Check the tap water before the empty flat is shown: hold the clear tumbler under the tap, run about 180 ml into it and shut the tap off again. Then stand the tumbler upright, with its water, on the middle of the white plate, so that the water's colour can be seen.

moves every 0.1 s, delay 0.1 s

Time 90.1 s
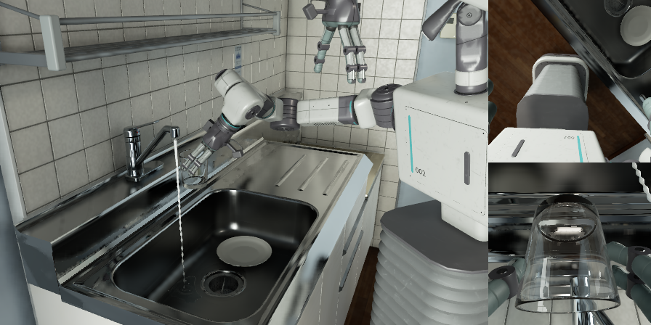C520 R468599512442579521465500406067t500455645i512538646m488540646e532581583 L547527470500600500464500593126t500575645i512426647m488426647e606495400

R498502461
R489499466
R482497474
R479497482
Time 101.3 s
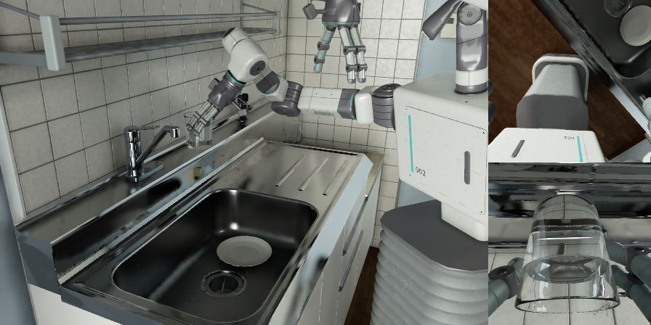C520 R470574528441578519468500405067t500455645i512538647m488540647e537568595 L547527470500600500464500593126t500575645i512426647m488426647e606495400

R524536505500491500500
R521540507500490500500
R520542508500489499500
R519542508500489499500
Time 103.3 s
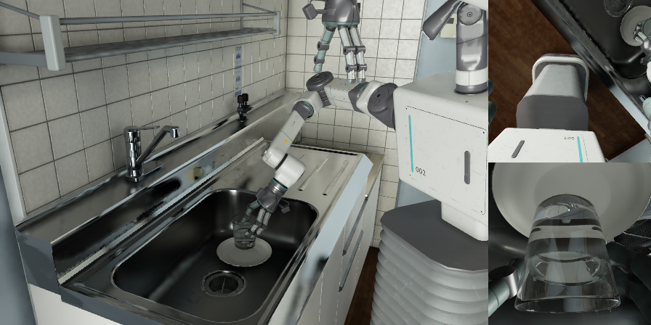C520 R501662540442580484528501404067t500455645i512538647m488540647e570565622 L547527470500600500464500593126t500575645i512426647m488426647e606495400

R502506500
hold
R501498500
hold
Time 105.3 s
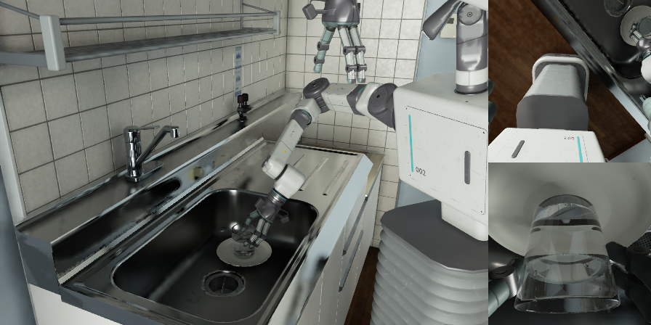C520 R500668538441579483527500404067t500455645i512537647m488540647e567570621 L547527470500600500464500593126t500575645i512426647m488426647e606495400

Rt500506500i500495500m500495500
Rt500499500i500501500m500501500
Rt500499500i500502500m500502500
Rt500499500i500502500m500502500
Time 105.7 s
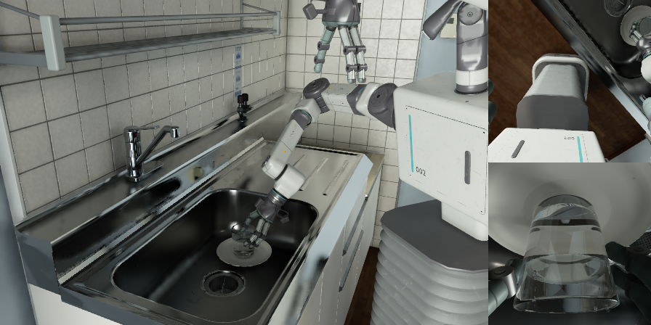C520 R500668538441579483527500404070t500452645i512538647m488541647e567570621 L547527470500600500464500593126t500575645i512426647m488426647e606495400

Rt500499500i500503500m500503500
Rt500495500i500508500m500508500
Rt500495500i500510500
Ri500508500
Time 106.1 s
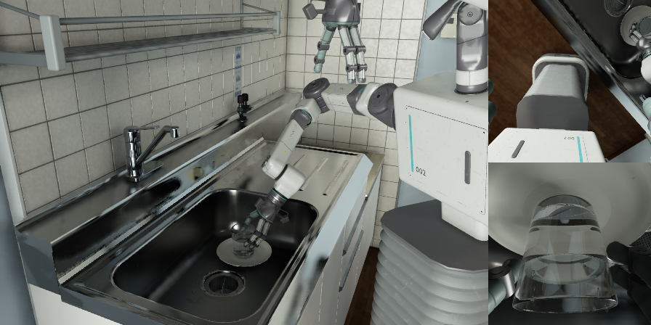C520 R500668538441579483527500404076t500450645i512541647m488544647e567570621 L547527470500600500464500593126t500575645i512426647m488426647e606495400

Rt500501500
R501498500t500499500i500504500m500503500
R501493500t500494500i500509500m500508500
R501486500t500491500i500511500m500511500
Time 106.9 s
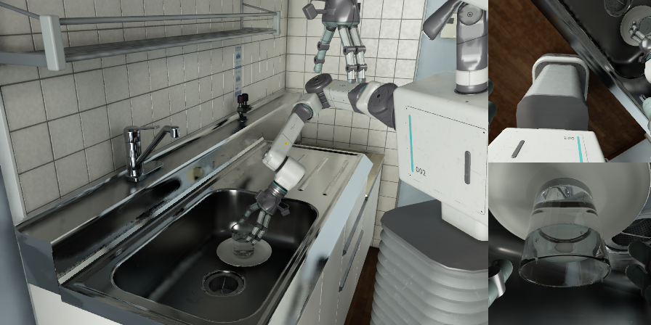C520 R500658538441579483527500404103t500439646i512560647m488560647e570563623 L547527470500600500464500593126t500575645i512426647m488426647e606495400

R507451501
R511451502
R515449503
R518451504
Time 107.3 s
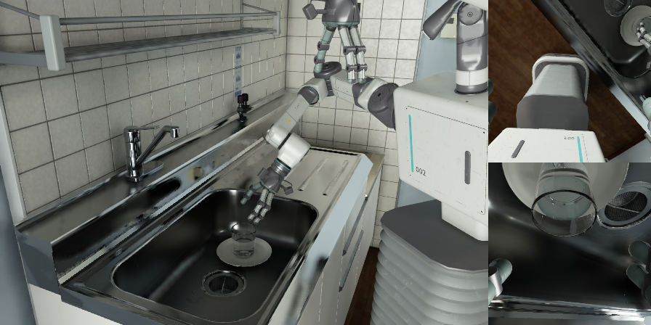C520 R504638539441579484527500404104t500439646i512560647m488560647e579550625 L547527470500600500464500593126t500575645i512426647m488426647e606495400

R517456504
R515462503
R510474501
R507483501
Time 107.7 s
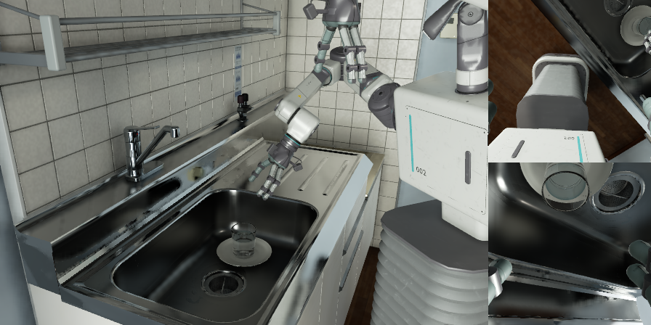C520 R510621541441579484527500404104t500439646i512560647m488560647e590540626 L547527470500600500464500593126t500575645i512426647m488426647e606495400

R504492501
R502496500
hold
hold
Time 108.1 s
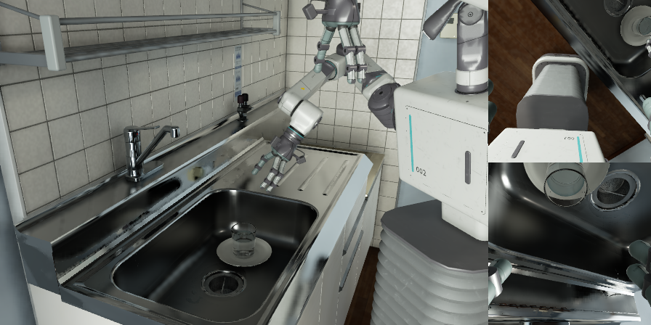C520 R511618541441579484527500404104t500439646i512560647m488560647e592538626 L547527470500600500464500593126t500575645i512426647m488426647e606495400

hold
hold
hold
hold
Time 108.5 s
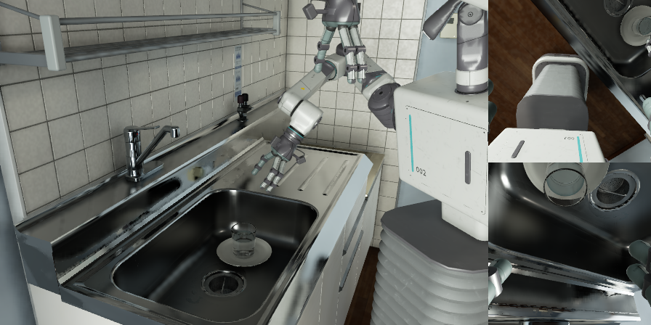C520 R511618541441579484527500404104t500439646i512560647m488560647e592538626 L547527470500600500464500593126t500575645i512426647m488426647e606495400

hold
hold
hold
hold
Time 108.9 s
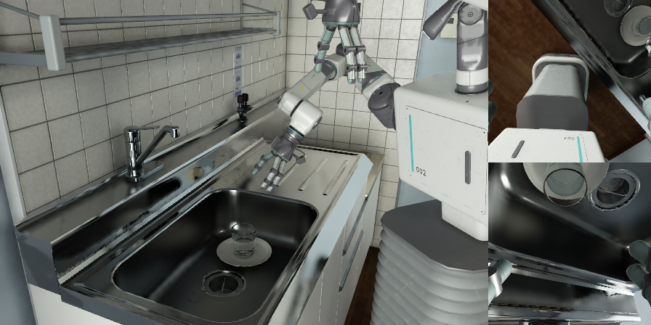C520 R511619541441579484527500404104t500439646i512560647m488560647e592538626 L547527470500600500464500593126t500575645i512426647m488426647e606495400

hold
hold
hold
hold
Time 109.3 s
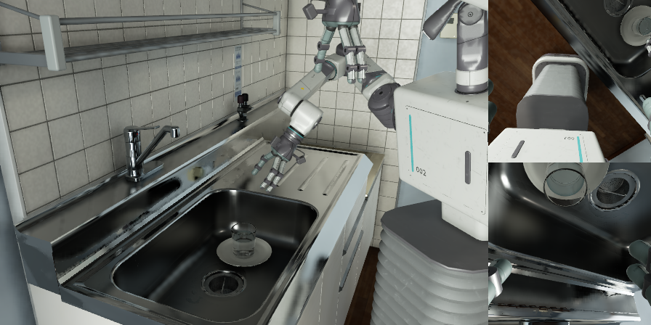C520 R511619541441579484527500404104t500439646i512560647m488560647e592538626 L547527470500600500464500593126t500575645i512426647m488426647e606495400

hold
hold
hold
hold
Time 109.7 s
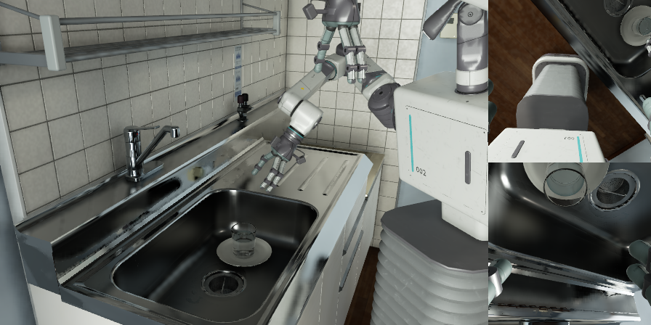C520 R511619541441579484527500404104t500439646i512560647m488560647e592538626 L547527470500600500464500593126t500575645i512426647m488426647e606495400

done
